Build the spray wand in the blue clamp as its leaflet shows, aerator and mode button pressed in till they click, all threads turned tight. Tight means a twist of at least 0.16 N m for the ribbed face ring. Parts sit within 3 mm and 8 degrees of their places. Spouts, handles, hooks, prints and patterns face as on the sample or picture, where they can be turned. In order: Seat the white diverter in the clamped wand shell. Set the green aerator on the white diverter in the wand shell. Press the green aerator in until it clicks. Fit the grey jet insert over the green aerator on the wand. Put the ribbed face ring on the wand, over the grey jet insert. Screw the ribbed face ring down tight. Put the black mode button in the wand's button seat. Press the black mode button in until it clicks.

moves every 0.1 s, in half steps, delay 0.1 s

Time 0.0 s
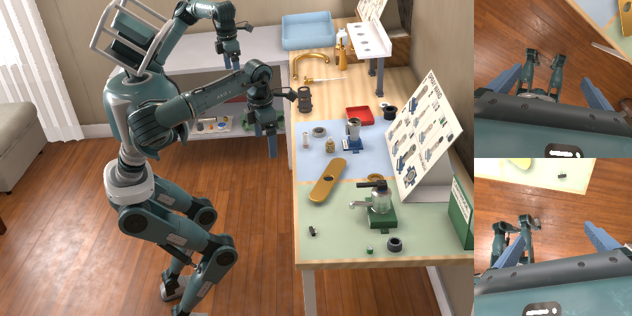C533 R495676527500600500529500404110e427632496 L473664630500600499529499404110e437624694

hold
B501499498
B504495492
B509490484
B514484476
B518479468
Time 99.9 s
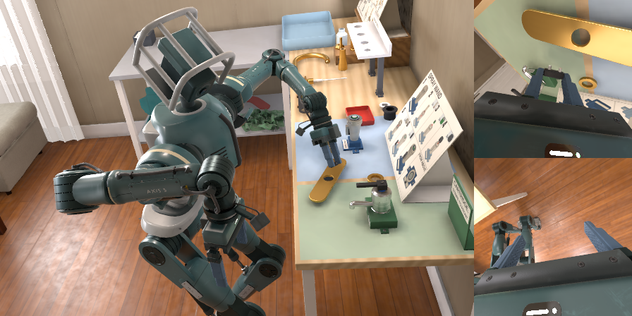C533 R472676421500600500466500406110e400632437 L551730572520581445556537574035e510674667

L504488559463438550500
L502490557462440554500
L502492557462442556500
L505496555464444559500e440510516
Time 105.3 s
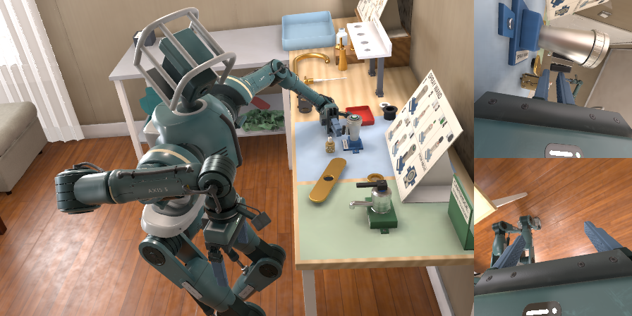C533 R473676421500600500466500406110e400632437 L566738633511502401502400498011e509685668

L502478498
L508478499
L514478497
L520480498
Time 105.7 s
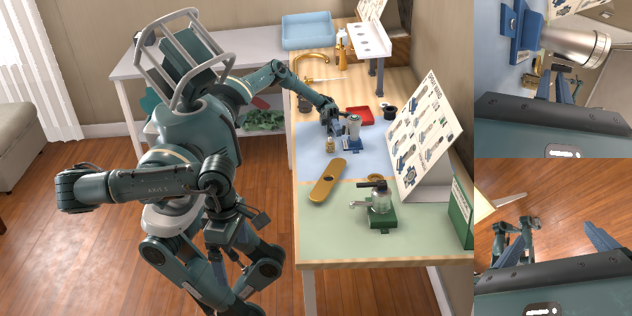C533 R473676421500600500466500406110e400632437 L566738633510503401502400497011e509685667

L524480496
L528480497
L530478497
hold
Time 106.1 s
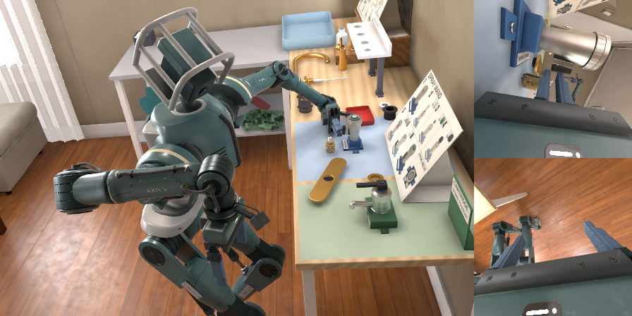C533 R472676421500600500466500406110e400632437 L566738633507503400502400497011e511686666

hold
L520482498
L512486497
L506492499
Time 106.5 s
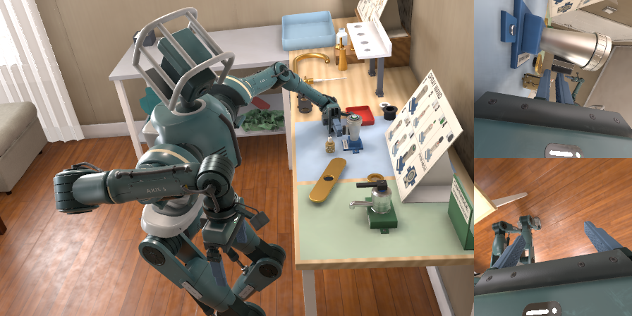C533 R472676421500600500466500406110e400632437 L566738633506503400502400497011e512687665

L500494500494492497533
L500494500
L500496500
hold
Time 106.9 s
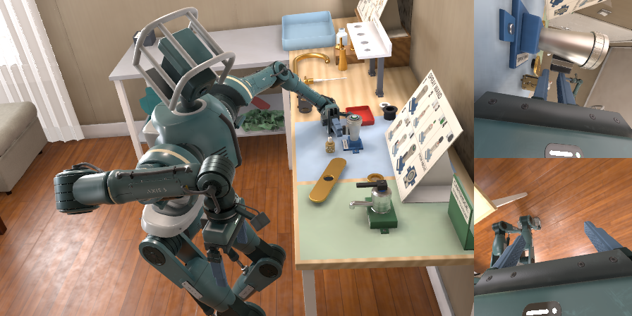C533 R472676421500600500466500406110e400632437 L566738633510500400500400500021e511686666

hold
hold
L502500498
L513492495
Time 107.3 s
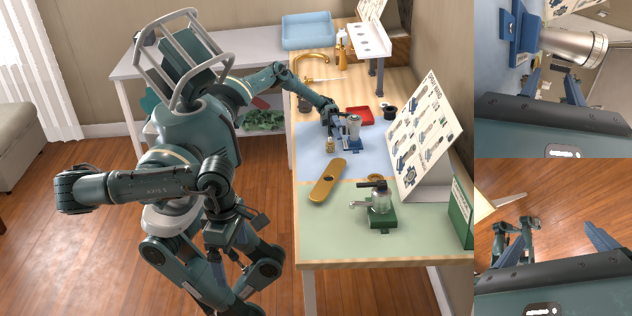C533 R472677421500600500466500406110e400632437 L566738633511500401500400500043e511686666

L521484492
L523484492500498500497
hold
L513496495500498500500
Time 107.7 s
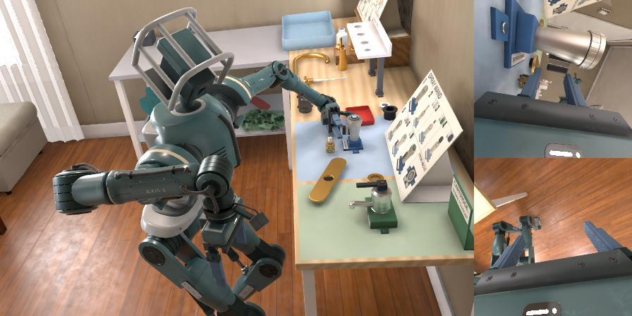C533 R472676421500600500466500406110e400632437 L568736633510500400500400500043e511686666

L502500500500500500497
L500500502
L500500500500500500497
hold
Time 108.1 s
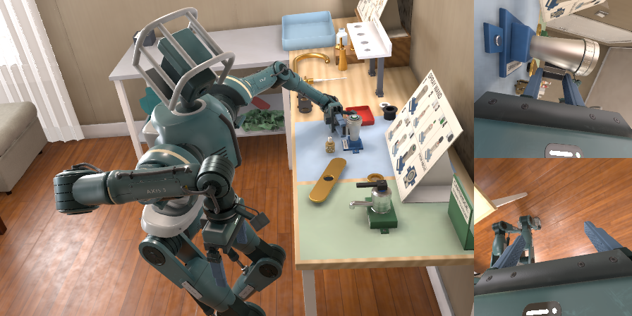C533 R472676421500600500466500406110e400632437 L570736632510500400500400500037e512686665

hold
L498500502
L494500501
L490500501500500500496
L492500501500500500509
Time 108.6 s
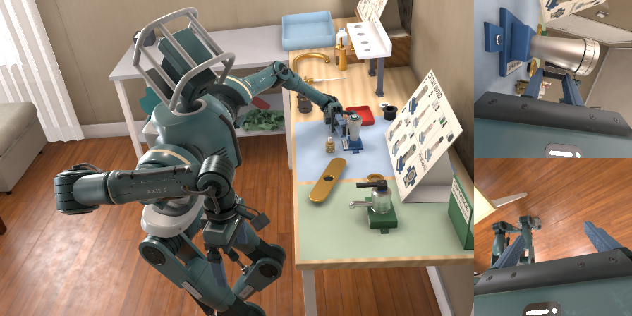C533 R472676421500600500466500406110e400632437 L569736632511500401500400500036e511686666

hold
hold
hold
hold
hold
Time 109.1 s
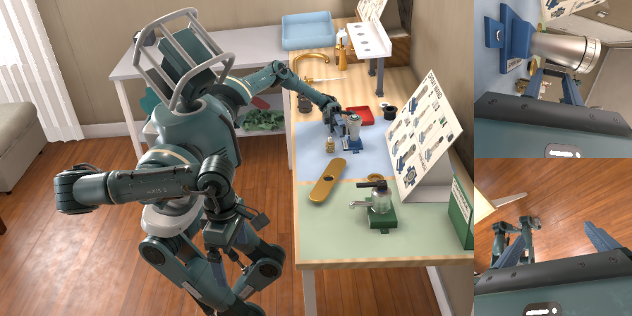C533 R472676421500600500466500406110e400632437 L568736632510500401500400500036e511685666

L498500500500500500510
L498500500500500500507
hold
hold
hold
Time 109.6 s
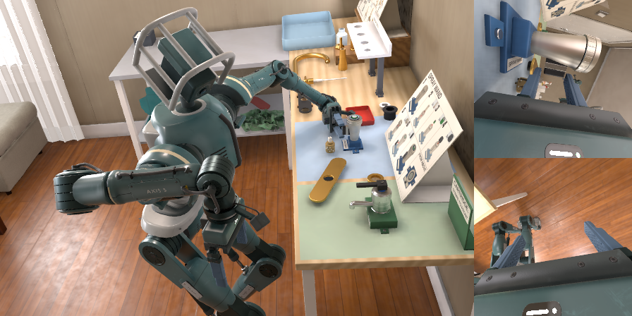C533 R472676421500600500466500406110e400632437 L568736632510500401500400500043e510685666

hold
L487492511500500500527
L472480521
L458460536
L454446542
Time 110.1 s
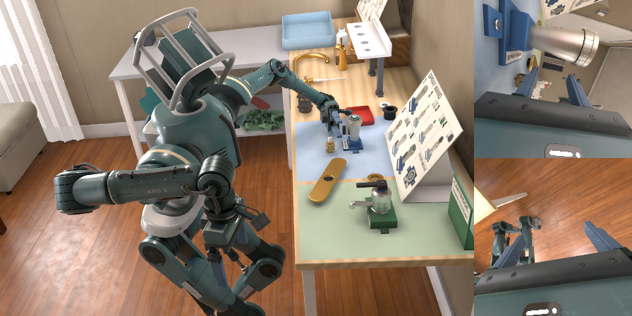C533 R472676421500600500466500406110e400632437 L565734634511500401500400500057e508683669

L448444539
L447448529
L457454524
L470460521
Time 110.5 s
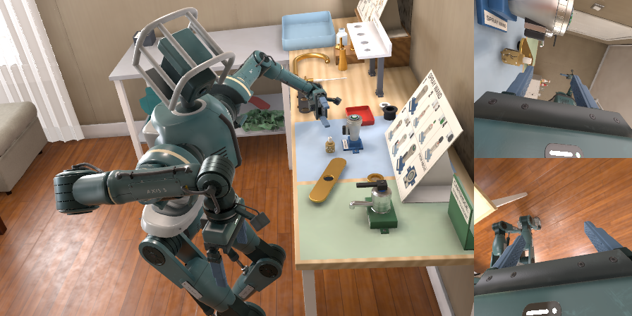C533 R472676421500600500466500406110e400632437 L555723642511500401500400500070e493676676

L480470518
L489480513
L495488506
hold
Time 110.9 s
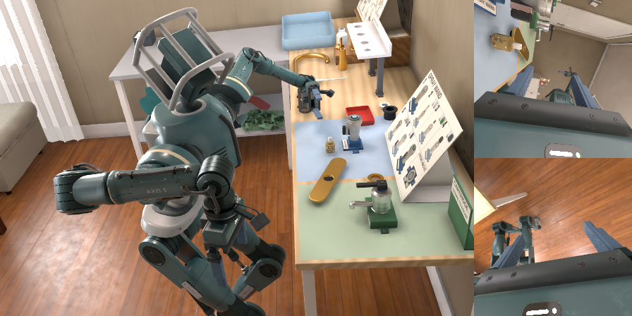C533 R472676421500600500466500406110e400632437 L550716645511500401500400500070e486674678

hold
hold
hold
hold
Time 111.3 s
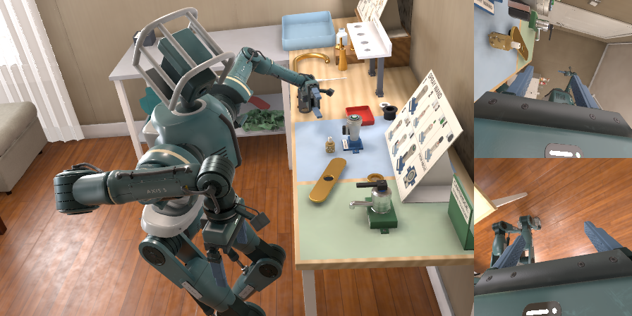C533 R472676421500600500466500406110e400632437 L550716646510500401500400500070e486673678

hold
hold
hold
hold
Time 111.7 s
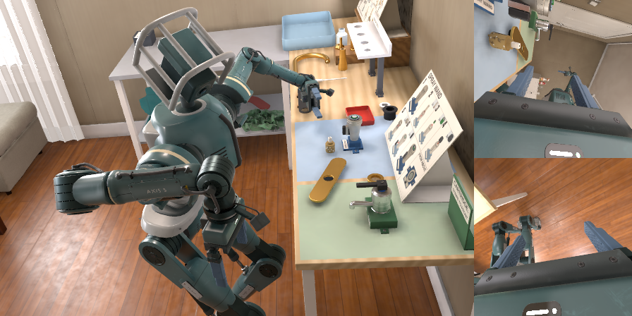C533 R472676421500600500466500406110e400632437 L550716646510500401500400500070e486673678

done
